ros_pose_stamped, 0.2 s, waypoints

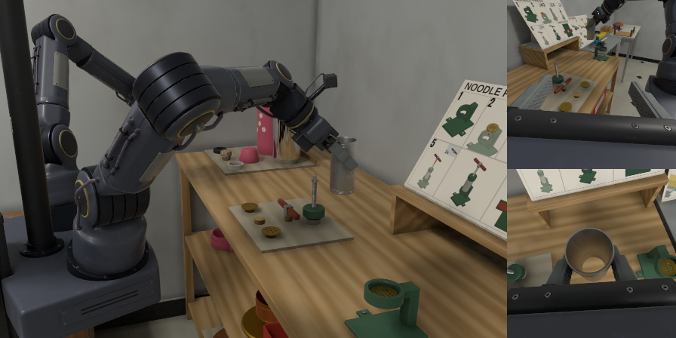R 478 -396 267, 64 -32 -70, -46 -89 -1, 49. L 428 215 286, 7 -99 -13, -100 -6 -5, 110. Base. Camera -262 -1044 546, 59 75 -30, 79 -61 0
right_pose: {position: {x: 0.4775, y: -0.3956, z: 0.2668}, orientation: {x: 0.896, y: -0.218, z: 0.376, w: 0.088}}
right_gripper: {position: 0.0490}
left_pose: {position: {x: 0.4279, y: 0.2147, z: 0.2855}, orientation: {x: 0.534, y: -0.526, z: 0.496, w: 0.438}}
left_gripper: {position: 0.1100}
base: {forward: 0.0000, left: 0.0000, turn_left: 0.000}

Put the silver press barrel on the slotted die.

right_pose: {position: {x: 0.4551, y: -0.4462, z: 0.2611}, orientation: {x: 0.886, y: -0.257, z: 0.371, w: 0.105}}
right_gripper: {position: 0.0406}
left_pose: {position: {x: 0.4278, y: 0.2149, z: 0.2854}, orientation: {x: 0.534, y: -0.527, z: 0.496, w: 0.437}}
base: {forward: 0.0000, left: -0.0001, turn_left: 0.000}
